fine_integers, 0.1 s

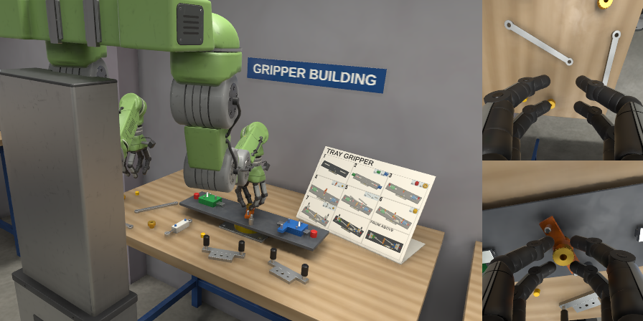R 570 -25 948, -1 0 -100, -13 -99 0, 18, tips 18 -17 147, 18 17 146, -18 17 146, -18 -17 147. L 428 398 1009, 0 0 -100, -100 -9 0, 30, tips 19 23 146, 18 -23 146, -18 -23 146, -18 23 147. Base. Camera -523 -667 1534, 80 51 -32, 54 -84 4
57039,-2518,94766,31321,-2044,-142,1830,1850,-1723,14659,1842,1708,14620,-1842,1671,14647,-1842,-1679,14673,42806,39808,100889,23179,-21193,-6,2984,1860,2298,14644,1842,-2286,14646,-1842,-2300,14642,-1842,2307,14653,0,0,0

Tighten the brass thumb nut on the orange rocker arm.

57082,-2523,94688,31053,5066,-46,1859,1834,-1740,14667,1842,1816,14660,-1842,1678,14642,-1842,-1734,14738,42810,39806,100893,23189,-21202,-2,2939,1860,2306,14643,1842,-2267,14645,-1842,-2346,14636,-1842,2248,14644,2,5,-1
